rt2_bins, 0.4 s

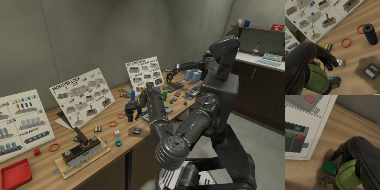R 496 -588 17, 0 1 -100, 72 -69 -1, 25, tips 15 19 124, 15 74 126, 6 43 74, -10 40 66, -22 39 60. L 380 293 164, 0 0 -100, -100 0 0, 20, tips 15 -29 124, 24 -64 126, 7 -64 126, -10 -40 66, -22 -40 59. Base. Camera 26 876 703, 41 -77 -50, -86 -50 7

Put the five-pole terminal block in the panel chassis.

0 128 128 127 128 128 128 241 128 139 128 129 117 128 128 128 128 128 128 128 128 128 128 128 128 128 128 128 128 202 128 128 128 128 128 128 128 128 128 128 128 128 128 128 128 128 128 128
